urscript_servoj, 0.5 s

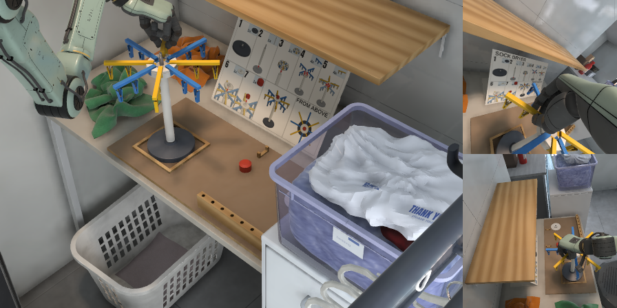R joints -53 18 104 -44 -107 61, 505 327 335, 9 -4 -100, 88 -46 10, 6, tips 20 43 148, 32 67 150, 9 68 149, -14 52 67. Torso joints 840. Camera 22 -1264 1437, 28 68 -68, 91 -41 -3
servoj([-0.9193, 0.3202, 1.8166, -0.7721, -1.8686, 1.0600])
rq_move(242)
set_thumb([0.020, 0.043, 0.148])
set_index([0.032, 0.067, 0.150])
set_middle([0.009, 0.068, 0.149])
set_ring([-0.014, 0.052, 0.067])
set_torso([0.840])

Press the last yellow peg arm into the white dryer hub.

servoj([-0.9101, 0.3208, 1.7994, -0.7553, -1.8712, 1.0928])
rq_move(255)
set_thumb([0.025, 0.073, 0.135])
set_index([0.028, 0.052, 0.144])
set_middle([0.007, 0.055, 0.142])
